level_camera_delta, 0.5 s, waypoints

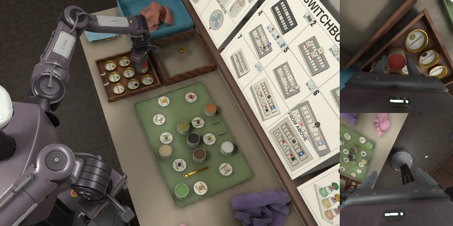R -145 836 201, 0 100 0, -58 0 -81, 110. L -116 1279 974, 0 100 0, -42 0 -91, 55. Base. Camera 1327, 1 87 49, 100 -1 0

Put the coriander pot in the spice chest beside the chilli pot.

R500500500 L501480498500500500513 B500500500
